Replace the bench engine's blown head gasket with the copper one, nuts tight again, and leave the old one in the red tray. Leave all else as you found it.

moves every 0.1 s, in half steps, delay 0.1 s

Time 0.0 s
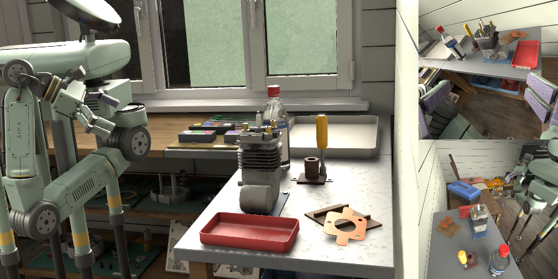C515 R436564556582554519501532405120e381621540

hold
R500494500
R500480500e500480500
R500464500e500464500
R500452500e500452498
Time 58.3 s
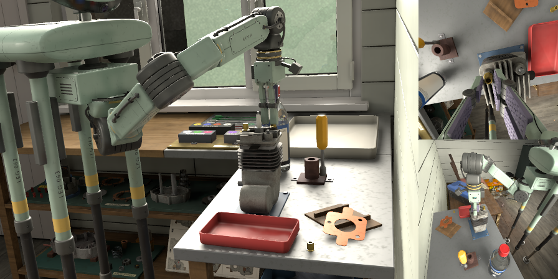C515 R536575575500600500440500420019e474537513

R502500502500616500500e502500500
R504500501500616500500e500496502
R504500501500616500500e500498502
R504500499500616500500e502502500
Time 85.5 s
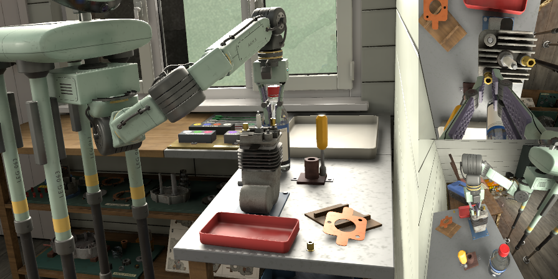C515 R537575575500600500402500517012e480546513

R496498499500386500500e498502498
R495498497500384500500e493498497
R495500497500382500500e490490498
R497500496500386500500e493496497
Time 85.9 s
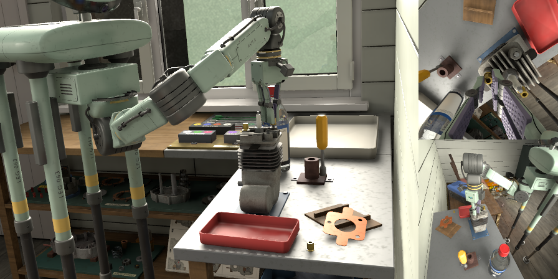C515 R536575575500600500421500438012e480546512

R497498496500384500500e493498497
R499498494500392500500e502508498
R499498496500430500500
R500500500500474500500
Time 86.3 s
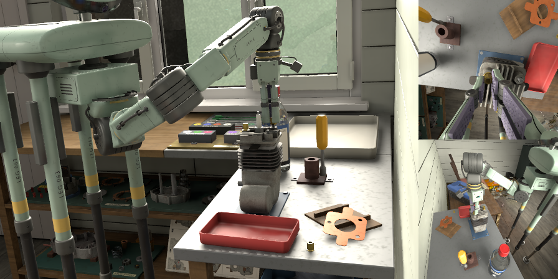C515 R535574574500600500490500400012e479546512

hold
R500500500500500500500
R500498500
R500486500
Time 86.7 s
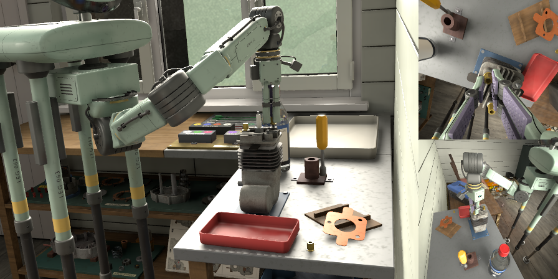C515 R535574574500600500502500400012e479547512

R501472496500502500500
R506466471500510500500e486482498
R511474440500522500500e472486488
R516496410500536500500e460498476
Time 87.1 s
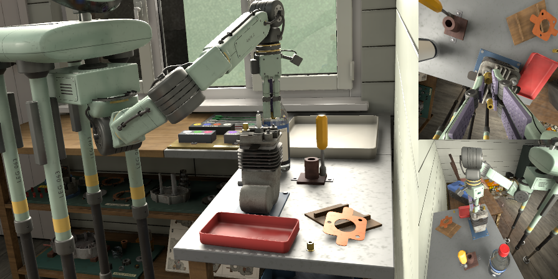C515 R536570572500600500499500400012e479545512

R520522396500546500500e457512470
R521552400500548500500e447504470
R518578408498550500500e447504472
R513596429498546498500e457520472
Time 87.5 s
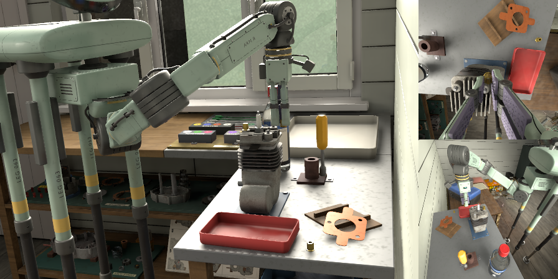C515 R540576550499600501465500406012e467546505

R510610448500542498500e471540472
R506618463500538500500e480548475
R504622471500536500500e486552478
R503618483500530498500e489550481
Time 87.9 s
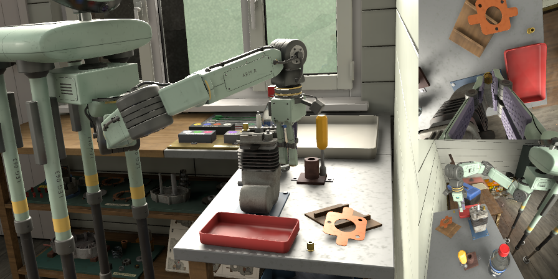C515 R542596540499600500441500419012e463552501

R502614490500526498500e494548485
R501598494500522500500e498540490
R500580498500516500500
R500562500500510500500
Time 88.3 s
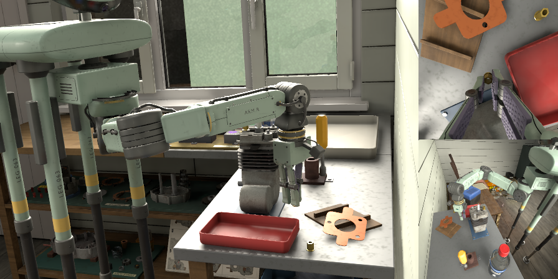C515 R543620537500600500426500432012e462562497

R500540500
R500520500
R500508500
hold
